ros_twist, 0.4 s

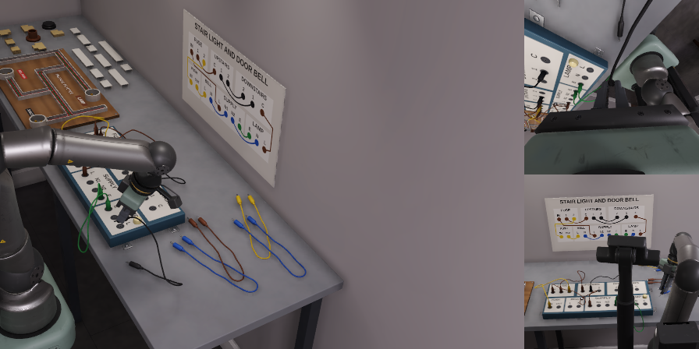R 296 -42 137, -27 34 -90, -77 -63 0, 11. Base. Camera -151 -1177 1168, 49 64 -59, 83 -55 9

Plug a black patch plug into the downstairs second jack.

twist: {linear: {x: 0.085, y: 0.154, z: 0.022}, angular: {x: -0.45, y: -0.54, z: 0.81}}
gripper: {position: 0.000}
cmd_vel: {linear: {x: 0.000, y: 0.000}, angular: {z: 0.000}}
